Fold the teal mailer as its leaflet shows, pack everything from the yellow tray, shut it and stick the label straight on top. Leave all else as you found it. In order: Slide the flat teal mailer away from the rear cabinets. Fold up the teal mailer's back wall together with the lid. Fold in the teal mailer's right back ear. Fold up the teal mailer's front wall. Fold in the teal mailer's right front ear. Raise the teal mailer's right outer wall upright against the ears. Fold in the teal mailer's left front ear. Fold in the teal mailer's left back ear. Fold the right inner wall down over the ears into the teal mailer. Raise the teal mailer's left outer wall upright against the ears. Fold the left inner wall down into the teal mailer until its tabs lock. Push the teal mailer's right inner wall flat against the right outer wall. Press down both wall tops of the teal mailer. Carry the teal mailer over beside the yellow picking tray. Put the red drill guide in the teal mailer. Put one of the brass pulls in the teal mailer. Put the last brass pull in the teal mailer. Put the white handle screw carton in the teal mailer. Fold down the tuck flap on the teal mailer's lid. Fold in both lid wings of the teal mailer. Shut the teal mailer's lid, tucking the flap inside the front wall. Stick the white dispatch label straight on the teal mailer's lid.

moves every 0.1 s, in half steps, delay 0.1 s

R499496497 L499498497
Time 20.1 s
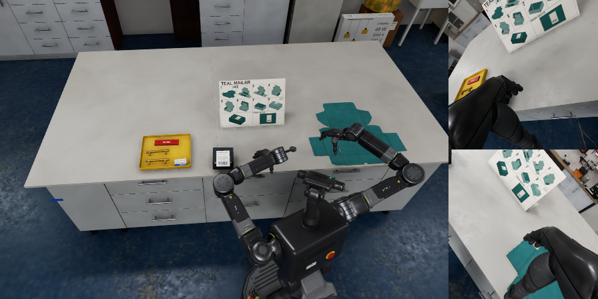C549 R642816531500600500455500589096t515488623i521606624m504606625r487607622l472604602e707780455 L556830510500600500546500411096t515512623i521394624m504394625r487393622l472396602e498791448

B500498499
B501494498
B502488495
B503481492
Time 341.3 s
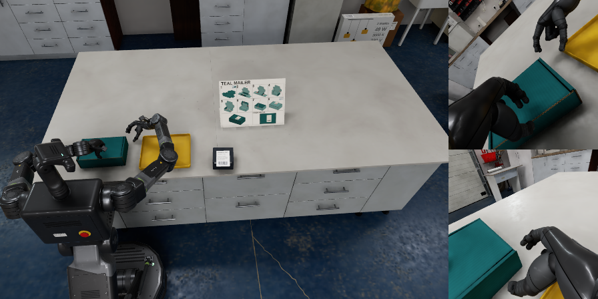C549 R362837571439569460443498582066t515506624i523587626m506587625r490540566l479539560e426806497 L325832531499600509498509400030t515477624i524431625m506433625r490460566l478461560e251805491

R603482478532516491500t500511500i500489500m500488500 L396486509497542501500t500497500i500504500m500503500
R608490475537518489500t500510500i500489500m500488500 L398486510497542501500t500501500i500501500m500501500
R606490477537518490500t500509500i500488500m500488500 L399486508497542501500t500496499i499504499m500502499r500500499l500500499
R606490477537518490500t500509500i500494500m500495500 L398486510497542501500t500499500i500501500m500501500l501500500
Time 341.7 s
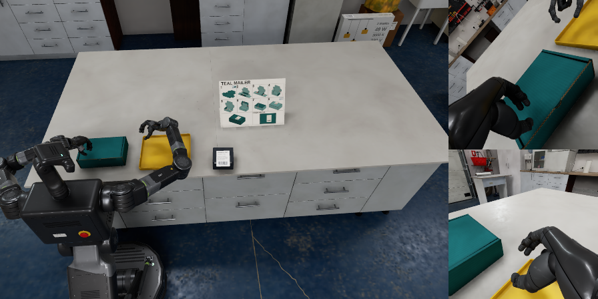C549 R383834568441579483452483586039t515519624i523574626m506572625r490540566l479539560e445804485 L305829533500600507470507405022t515472624i524436625m506435625r490460566l478461560e228801478

R606492477537518490500t500508500i500494500m500495500e572486416 L396488509497542501500t500496499i500502499m500502499
R606492477537518490500t501502499i500497499m500498499 L398488510497542501500t501492498i500504499m500504499r500500498l501499498
R606492477535520490500t501500500i500497500m500498500 L398488510497544501500t500499500i500499500m501500500r500500501l500499500
R606492477535520490500t500502500i500498500m500499500 L399488508495544503500t500496499i500501500m500501500r500500499l500500499
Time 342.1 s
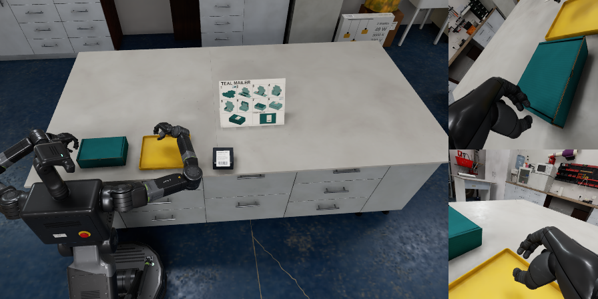C549 R404832565446584510461464585025t515526624i523566625m506566625r490540566l479539560e460802468 L285827535501600505444505417012t515466623i524440624m506439624r490460565l479461558e214797464

R606492477537518489500t500509498i500496499m500497499r500500498l500500498 L399488508497544503500t499504501i500497501m500498501r500500501l500500501
R605494478537518489500t500502500i500499500m500499500r500500501l501500500 L399488508497542501500
R601494479535518490500i500501500r500500501l501500500 L403488509497542501500l500500501
R594494481532516491500t500497501r500500501l500500501 L410488507497538501500t500502501e499490502
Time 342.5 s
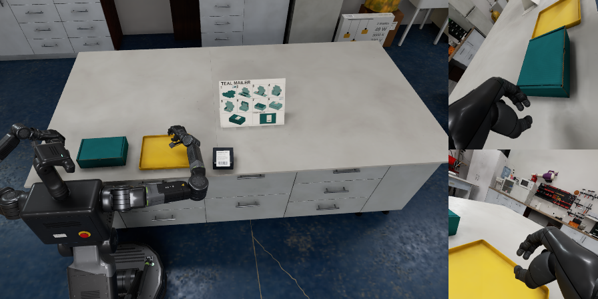C549 R425831561455581537469447579019t515530624i523564625m506565625r490540566l479539559e468799451 L266825537502600503423503436016t515468624i524438625m506437625r490460566l479461559e209795456

R585496483530514493500e514488450 L418488508497536501500e503488509
R576498484528514492500e508504454 L424490508497532503500
R569498486525512493500e501528458 L433492506499530504500
R567498485523512493500e494552460 L436492505499528502500
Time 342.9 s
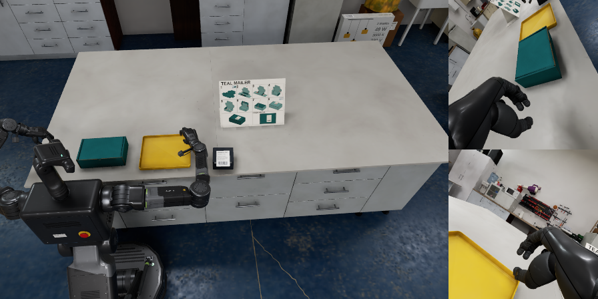C549 R442830559465574557473434570022t515528624i523565625m506565625r490540566l478539560e471797441 L250823539501600501410501456018t515470624i524437625m506437625r490460566l478461559e209793457

R560498488521512494500e489558467 L444492504499524502500
R548498488516510495500e487554475 L457494503497518501500
R530496493511506497500 L474496502499510502500
L487498500499504502500
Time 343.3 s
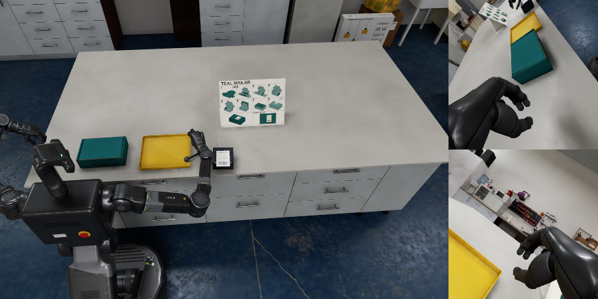C549 R453830557472567568475426563022t515528624i523566625m506565625r490540566l478539560e469807434 L240822540500600500405500470018t515470625i524437625m506437625r490460566l478461559e211792461

hold
hold
hold
B500500497
B500500487
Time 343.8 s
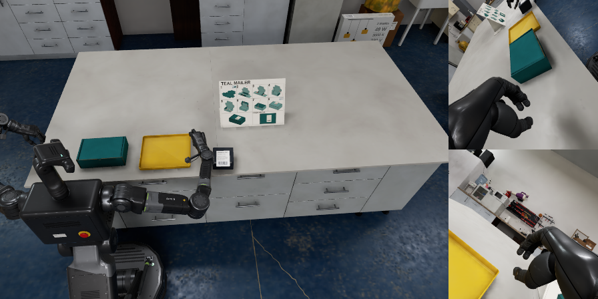C549 R454830557472567569475425562022t515528624i523566625m506565625r490540566l478539560e469809433 L239822540500600500404499470018t515470625i524437625m506437625r490460566l478461559e212791462

B500500471
B500500454
B500500441
B500500433
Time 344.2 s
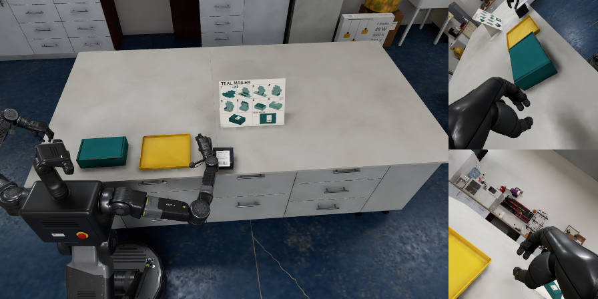C549 R467829545479567571481425564022t515528624i523566625m506565625r490540566l478539560e470809424 L251822548500600500402500480018t515470625i524437625m506437625r490460566l478461559e215791471

B500500429
B500500431
B500500438
B500500449
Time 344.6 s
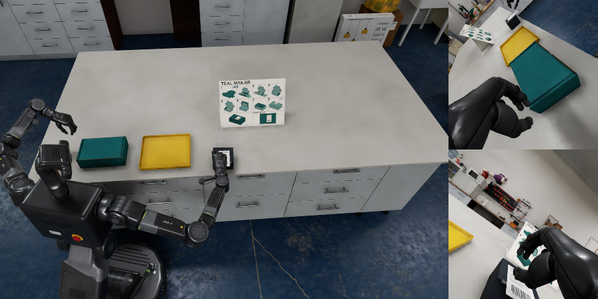C549 R490830517493567574494425566022t515528624i523566625m506565625r490540566l478539560e468809398 L279822563499600500400499499018t515470625i524437625m506437625r490460566l478461559e228791494

B500500464
R498498499 B500500482
hold
hold
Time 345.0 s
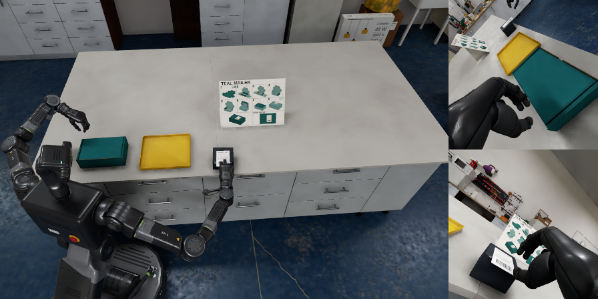C549 R498830503500567575500425567022t515528624i523566625m506565625r490540566l478539560e465810383 L293822567499600500400499508018t515470625i524437625m506437625r490460566l478461559e238791505

hold
hold
R501524511508500500500e481556519
R503550524517498499500e461606544
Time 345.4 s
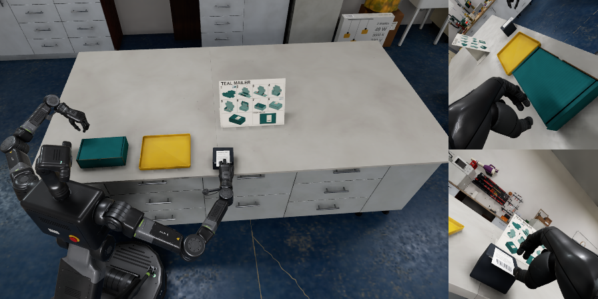C549 R498830503500566575500425566022t515528624i523566625m506565625r490540566l478539560e466809383 L292822567499600500400499508018t515470625i524437625m506437625r490460566l478461559e238791505

R501566536523498501500e446628567
R502556540521498500500e444606577
R499540542515500500500e454576574
R498522541511500499500e469548566
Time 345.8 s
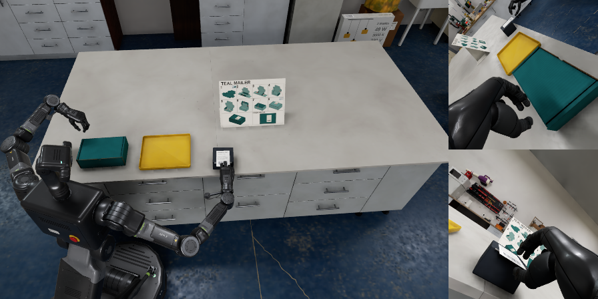C549 R499841510499556583499417556022t515528624i523566625m506565625r490540566l478539560e457830394 L292822567499600500400499508018t515470625i524437625m506437625r490460566l478461559e238791505

R496506532e484522545
R497500522
R499496516
R500498515
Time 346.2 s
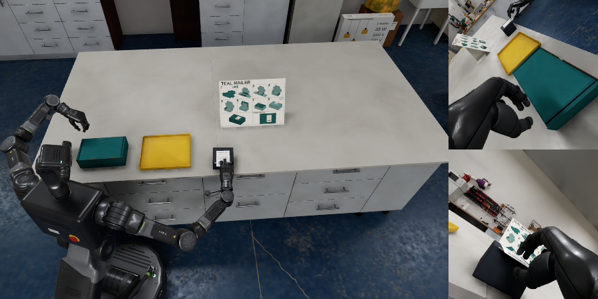C549 R498843517499553585499415553022t515528624i523566625m506565625r490540566l478539560e453836404 L292822567499600500400499508018t515470625i524437625m506437625r490460566l478461559e238791505

R499498510
hold
hold
Rt500503500i500497500m500498500
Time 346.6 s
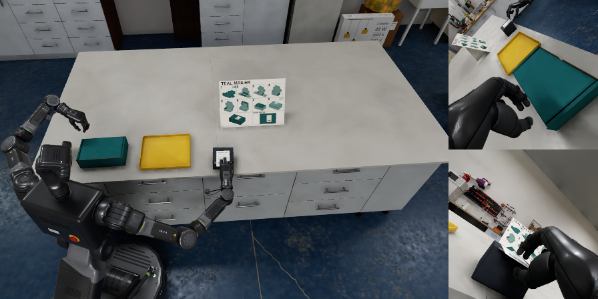C549 R498843519499553585499415553022t515528624i523566625m506565625r490540566l478539560e453836407 L292822567499600500400499508018t515470625i524437625m506437625r490460566l478461559e238791505

Rt500505500i500495500m500495500
hold
Rt500504500i500495500m500495500
Rt500504500i500495500m500495500
Rt500504500i500495500m500495500
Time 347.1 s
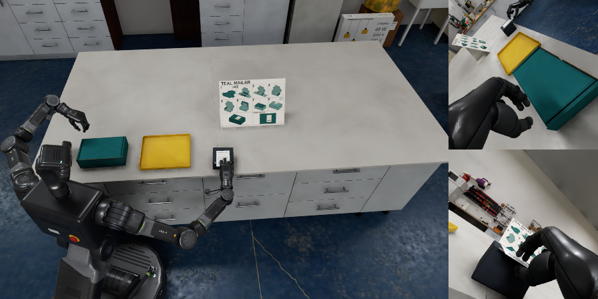C549 R498843519499553585499415553012t515533624i523560625m506560625r490540566l478539560e453836407 L292822567499600500400499508018t515470625i524437625m506437625r490460566l478461559e238791505

Rt500504500i500495500m500495500
Rt500504500i500495500m500495500
Rt500504500i500494500m500499500
Rt500504498i499498498m500498498l500500499
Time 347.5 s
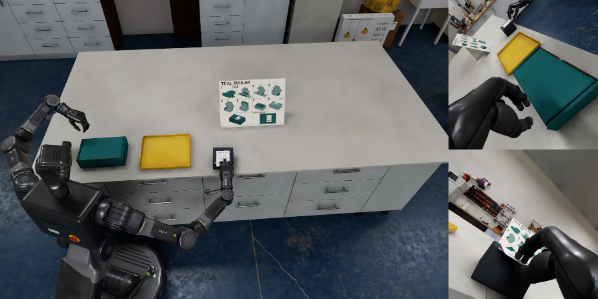C549 R498843519499553585499415553003t515537625i524555626m506555626r490540566l478539560e453836407 L292822567499600500400499508018t515470625i524437625m506437625r490460566l478461559e238791505

Rt501510496i499496497m500495497r500500497l501500497
Rt501514494i498494496m499493496
Rt501511496r500500497
Ri498493498r500500497l501500497
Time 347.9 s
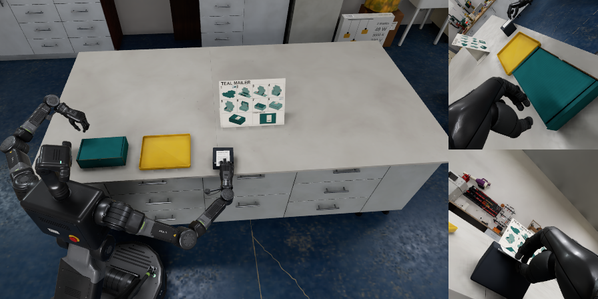C549 R498842519499552585499415552000t516540623i524554625m506555625r490540564l479539557e453836407 L292822567499600500400500508018t515470625i524437625m506437625r490460566l478461559e238791505

hold
Rr500500497
Rr500500497l500500498
hold
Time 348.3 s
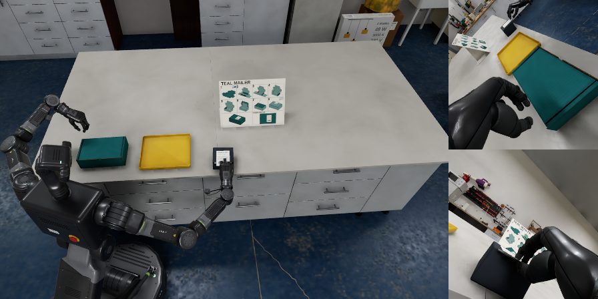C549 R498842519499552585499415552000t515541623i523554625m506554625r490540561l479539555e453836407 L292822567500600500400500508018t515470625i524437625m506437625r490460566l478461559e238791505

hold
Rr500501498l500501498
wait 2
R500492494t501509497i499493497r500501499l500501499
R500480487500500500500
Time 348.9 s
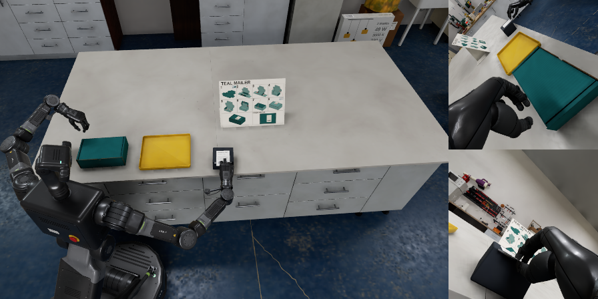C549 R498842519499552585499415552000t515541623i523554625m506554625r490540557l479540552e453836407 L292822567500600500400500508018t515470625i524437625m506437625r490460566l478461559e238791505

R501462477
R501446469502500501500r499501499l500501500
R499436462
R498432460504500501500
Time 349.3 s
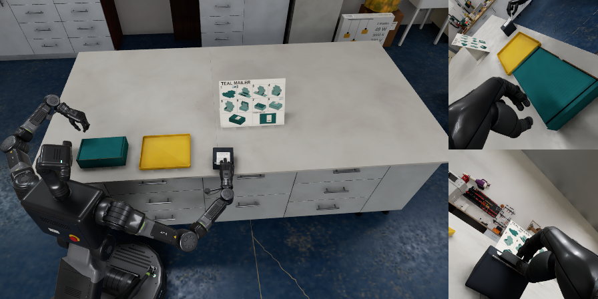C549 R498836516499552585499415552000t515541623i523552625m505552624r490541557l478541551e454834402 L292822567499600500400499508018t515470625i524437625m506437625r490460566l478461559e238791505

R500418448t501509497r500502499
R496412440504500499500
R466426454
R433456481
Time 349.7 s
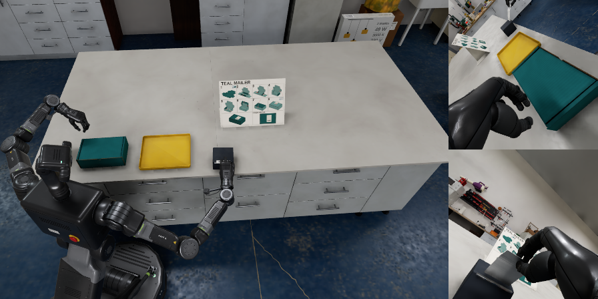C549 R498822506499550586499414550000t515541623i523552625m505552624r490543556l478542551e457829391 L292822567499600500400499508018t515470625i524437625m506437625r490460566l478461559e238791505

R401480507500498500500
R388490522
R382498528
R380498529502498501500
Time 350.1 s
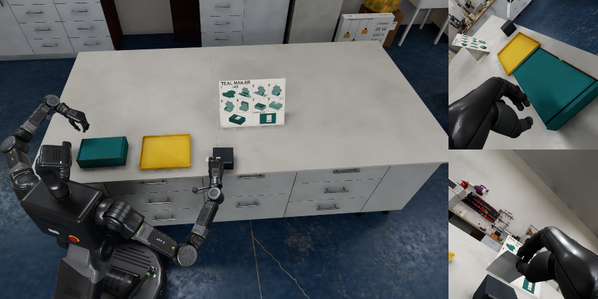C549 R482816505499550586499414550000t515541623i523552625m505552624r490543556l478542551e456827382 L292822567499600500400499508018t515470625i524437625m506437625r490460566l478461559e238791505

R380500527
R378498529
R380498527500498500500e540444519
R382496528500496500500e539448535
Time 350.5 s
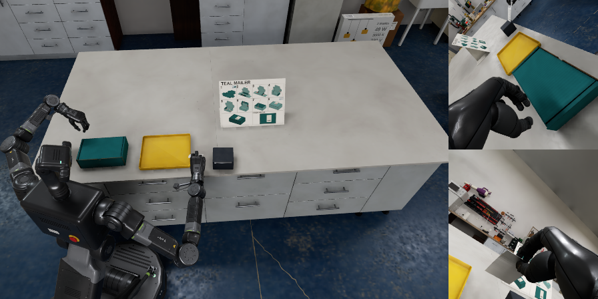C549 R458816511498550587499413550000t515541623i523552625m505552624r490543556l478542551e459822381 L292822567499600500400499508018t515470625i524437625m506437625r490460566l478461559e238791505

R383500526e532464552
R383498526e520488563
R381502526e505516571
R383500526e490540579
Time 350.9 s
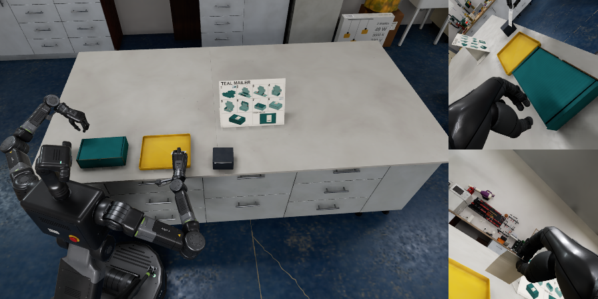C549 R435816517497550587498413550000t515541623i523552625m505552624r490543556l478542551e465815390 L292822567499600500400499508018t515470625i524437625m506437625r490460566l478461559e238791505

R380500527e480554584
R378500527500496500500e467562590
R378498527500496500500e456564593
R381500526i499494498m500496499e444564591
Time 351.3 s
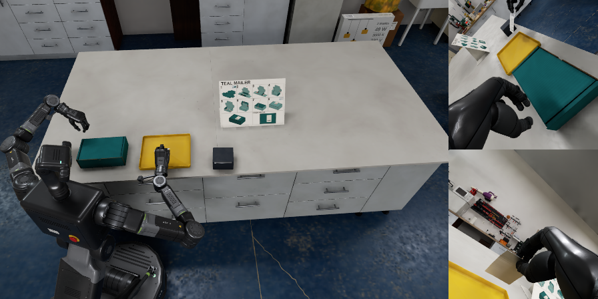C549 R412816523496550587498413550000t515541623i523552625m505552624r490543556l478542551e462824407 L292822567499600500400499508018t515470625i524437625m506437625r490460566l478461559e238791505

R383498526e433562594
R383498526500498500500e425556592
R383498526e418550588
R383498526t501511497m500495498e411544583
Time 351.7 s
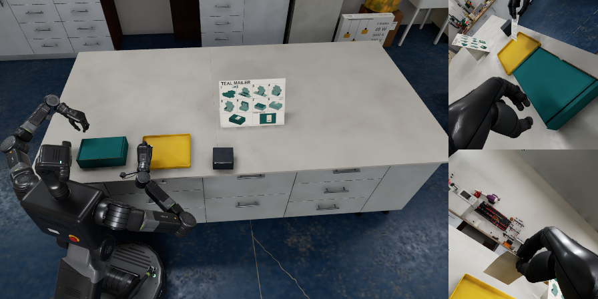C549 R388816529495550587497413550000t515541623i523552625m506552625r490543556l478542551e449837425 L292822567499600500400499508018t515470625i524437625m506437625r490460566l478461559e238791505

R383498524500498500500e405538577
R383498524
R383498524
R383498524500498500500i498493497m500494497
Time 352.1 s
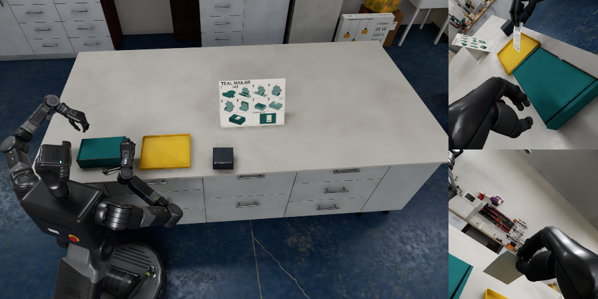C549 R365816534494550586496414550000t515541624i523552625m506552625r490543556l478542551e431844441 L292822567500600500400500508018t515470625i524437625m506437625r490460566l478461559e238791505

R383498524
R385498525
R383498524502498501500
R388498524e415478551
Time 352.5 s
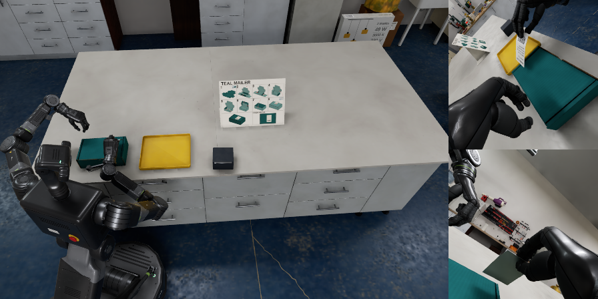C549 R342816540494550586496414550000t515541624i523552625m507552625r490543556l478542551e410846453 L292822567500600500400500508018t515470625i524437625m506437625r490460566l478461559e238791505

R417496516e447468548
R453496508500498500500e476472536
R485498502e493486515
hold
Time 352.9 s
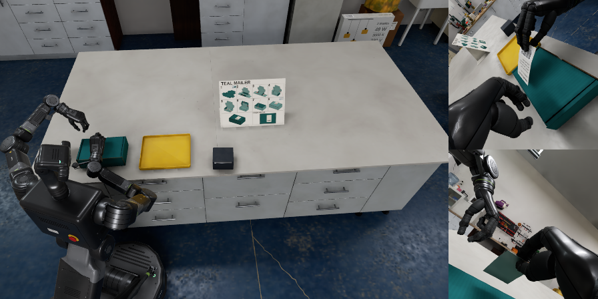C549 R324816544493550586495413550000t515541624i523552625m507552625r490543556l478542551e398842461 L292822567500600500400500508018t515470625i524437625m506437625r490460566l478461559e238791505

hold
hold
hold
hold
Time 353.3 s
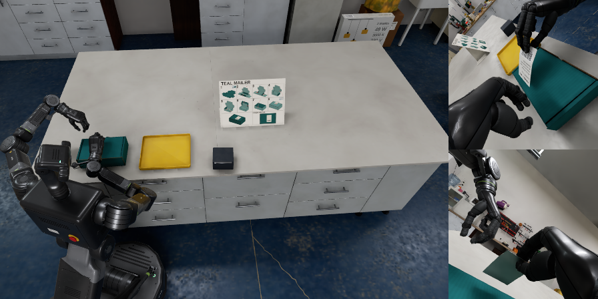C549 R324816544493550586495413550000t515541624i523552625m507552625r490543556l478542551e398841462 L292822567500600500400500508018t515470625i524437625m506437625r490460566l478461559e238791505

hold
R506498495
Rt502511496i499494498
hold
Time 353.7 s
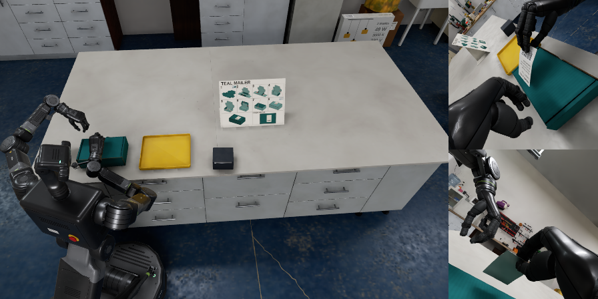C549 R324816544493550586495413550000t515541624i523552625m507552625r490543556l478542551e398841461 L292822567500600500400500508018t515470625i524437625m506437625r490460566l478461559e238791505

hold
R501518503499502502500e502494507 L516502501
R500536508499504502500e507490511 L532506504
R501538509500504500500e508488513 L544510507
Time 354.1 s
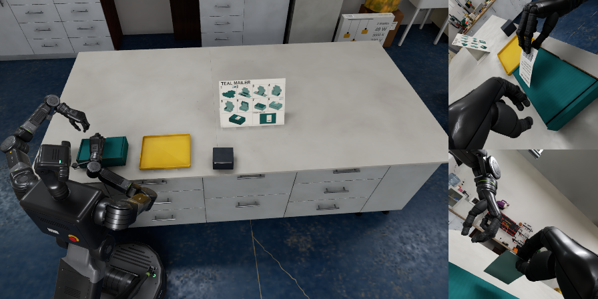C549 R324819544493550586496414550000t515541624i524552625m507552625r490543556l478542551e399841462 L293822568500600500400500508018t515470625i524437625m506437625r490460566l478461559e238791505

R501524503e507488511 L543508509
R502516492498500499500e508490509 L544510507
R502514486494500500500e508490507 L542508505
R503518482492500500500e510490509 L541510504
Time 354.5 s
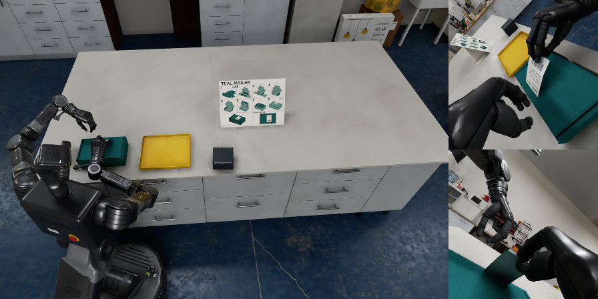C549 R324824545494551586496414551000t515541624i524552625m507552625r490543556l478542551e401839464 L302825570500600500400500508018t515470625i524437625m506437625r490460566l478461559e243792509

R504522480490500499500e507494504 L542508507
R502530480485500500500e503504497 L541510509
R502532480484500499500e499508491 L542508507501502498500
R503538484484500499500 L534508504
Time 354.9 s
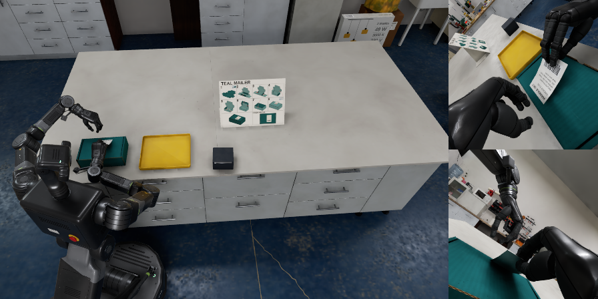C549 R325830542494558581496418558000t515541624i524552625m507552625r490543556l478542551e403838464 L310827571500600500400500508018t515470625i524437625m506437625r490460566l478461559e248793511

R502536486485500500500 L527506502
R502524492
R501508496496500499500
L501496498
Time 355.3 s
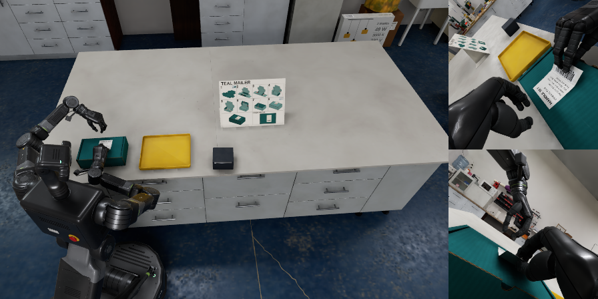C549 R325836540495564577496423564000t515541624i524552625m507552625r490543556l478542551e403840462 L314829572500600500400500509018t515470625i524437625m506437625r490460566l478461559e252794513

hold
hold
hold
R501498496
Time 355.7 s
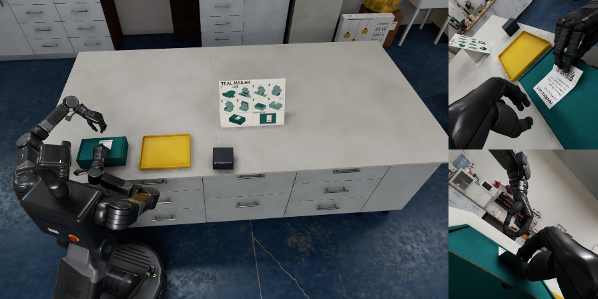C549 R325836540495564576496423564000t515541624i524552625m507552625r490543556l478542551e403840462 L314828572500600500400500509018t515470625i524437625m506437625r490460566l478461559e252794513

L503496497
hold
hold
hold
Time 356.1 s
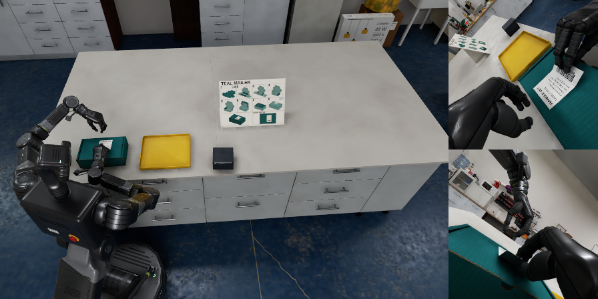C549 R325836540495564576496423564000t515541624i524552625m507552625r490543556l478542551e403840462 L314828572500600500400500509018t515470625i524437625m506437625r490460566l478461559e252794513

L519514472
L535530450
L544542434
L542540440
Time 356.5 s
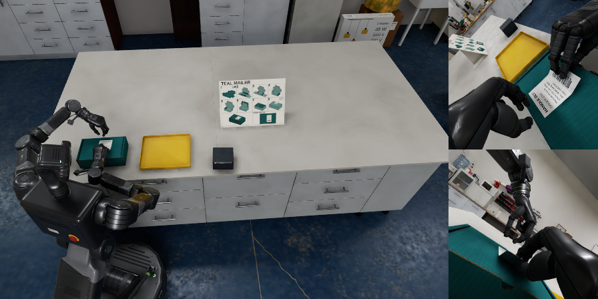C549 R325836540495564576496423564000t515541624i524552625m507552625r490543556l478542551e403840462 L318832566500600500400500509018t515470625i524437625m506437625r490460566l478461559e250796512

L528542456
L514538475
L503522490
Rt501509497i499496498m499495498 L500514494
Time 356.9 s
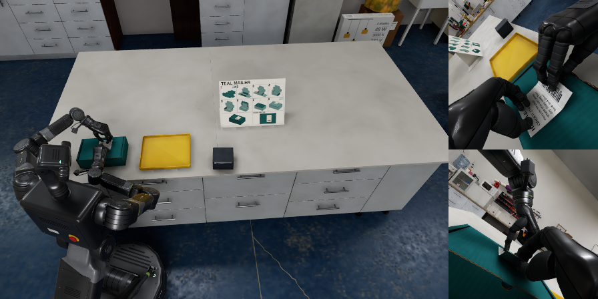C549 R325836539495564576496423564000t515541624i524552625m507552625r490543556l478542551e403840462 L323838559501600500400501509019t514471624i524437625m506437625r490460566l478461559e247801509

Rt500503499i500498499m500498499 L500498492t502499500
R500496500t500499500i500501500m500501500 L502484486t503499500
R501492498i500501500 L503482470t504499500
Rt500498500i500502500m500502500 L504490459t501500500e473494485
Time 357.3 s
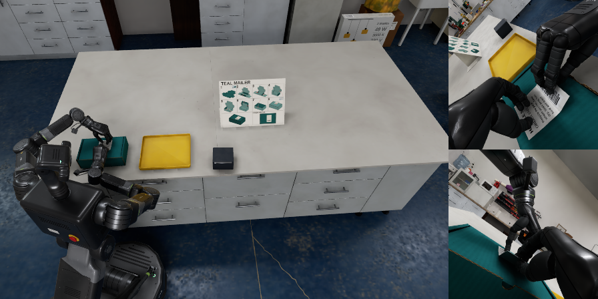C549 R325836540495564576496424564000t515540624i524553625m507553625r490543556l478542551e403840462 L323837558500600500400500509018t515470624i524437625m506437625r490460566l478461559e247801509

R502492494t500497500i500503500m500503500 L504512461
R503494497t500493500i500507500m500507500r500499501l500499501 L503526478
Rt500488500i500511500m500511500r500499502l500500503 L502522492
Rt500489499r500498506l500499504 L501516496499500502500t499500500
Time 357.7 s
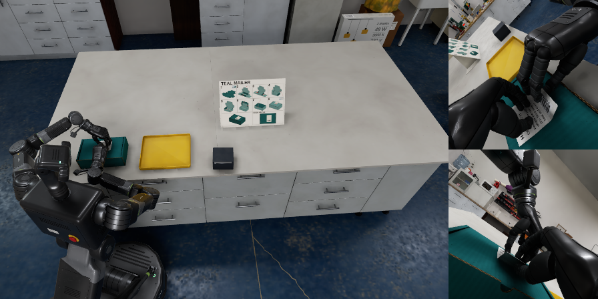C549 R325835539495564576496423564010t516533625i524558625m507558625r490543556l478541552e403840462 L323839552501600500400501509017t516470624i523438625m506437625r490460566l478461559e243800507

Rt499492499r500499504l501497504 Li500499500
R501496496t499495499r500498506l501498505
R501496490r500499505
R502496482t498500499
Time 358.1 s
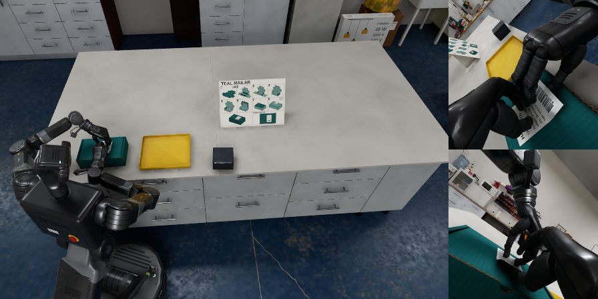C549 R325835540495564576496423564027t516523624i524565625m507565625r490540563l478539557e403840462 L323839552500600500400500508018t515470624i523437625m506437625r490460566l478461559e243800507

R503496471t498501500r500500502l500500502
R504494466t498502500r500500501 Lt498501501i501499501
R502494473t498502500
Rt498502500 Lt495503501i500499501
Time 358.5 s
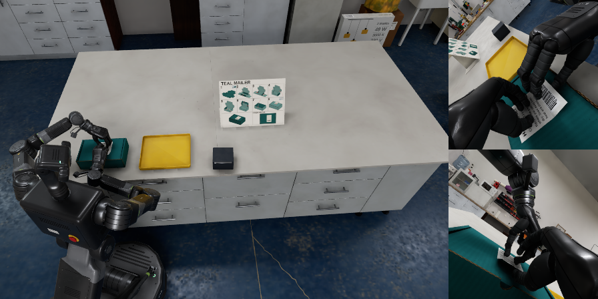C549 R326836536495564577496423564026t515524624i524565625m507565625r490540566l478539560e404841461 L324839551500600500400500509016t518468624i524437625m506437625r490460566l478461559e243801507

Rt499502500
Rt501503500
Lt495504501
Lt494505501i500498500
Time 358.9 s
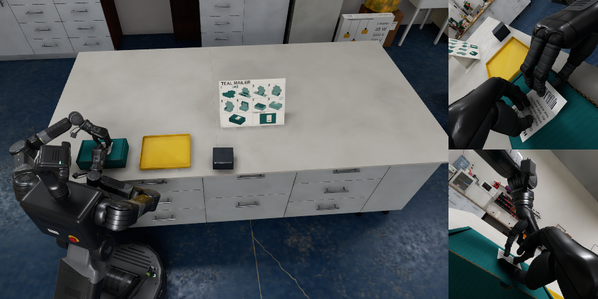C549 R325835534495564577496423564023t514527624i524565625m507565625r490540566l478539560e404841460 L324839551501600500400501509016t517467624i524437626m506437625r490460566l478461559e243801507

hold
R501500504 Lt494506501
Lt493507501i500499500
hold
